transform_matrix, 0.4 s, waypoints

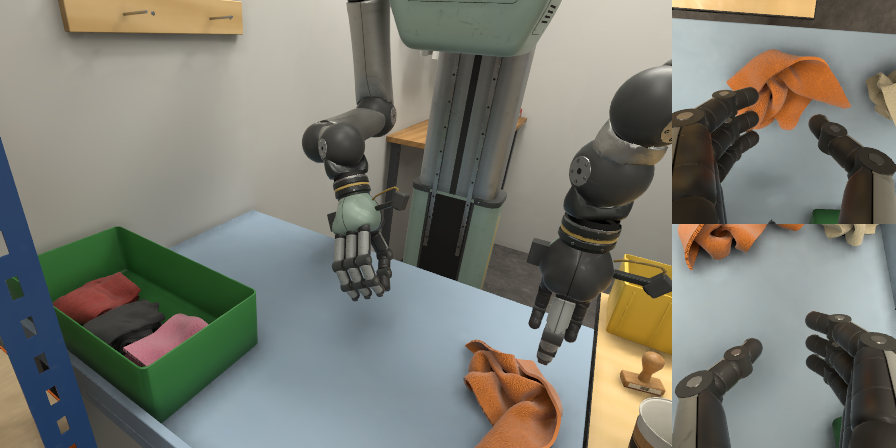R 420 38 133, 29 51 -81, 96 -9 28, 40, tips 0 -29 145, 23 28 147, 0 28 147, -23 28 147. L 398 293 143, 0 0 -100, 100 0 0, 46, tips 0 32 145, 23 -31 147, 0 -31 147, -23 -31 147. Base. Camera 922 271 506, -76 -47 -44, -55 83 5
right matrix: -0.076 0.955 0.287 0.420 0.856 -0.085 0.510 0.038 0.511 0.284 -0.811 0.133; gripper: 0.040; thumb: 0.000 -0.029 0.145; index: 0.023 0.028 0.147; middle: 0.000 0.028 0.147; ring: -0.023 0.028 0.147
left matrix: 0.003 1.000 0.001 0.398 1.000 -0.003 0.003 0.293 0.003 0.001 -1.000 0.143; gripper: 0.046; thumb: 0.000 0.032 0.145; index: 0.023 -0.031 0.147; middle: 0.000 -0.031 0.147; ring: -0.023 -0.031 0.147
base: 0.000 0.000 0.000

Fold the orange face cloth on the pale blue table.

right matrix: 0.065 0.996 0.060 0.318 0.730 -0.089 0.678 0.143 0.681 0.000 -0.733 0.073; thumb: 0.000 -0.030 0.145
left matrix: 0.003 1.000 0.002 0.398 1.000 -0.003 0.003 0.293 0.003 0.002 -1.000 0.143; thumb: 0.000 0.033 0.145; ring: -0.023 -0.031 0.146
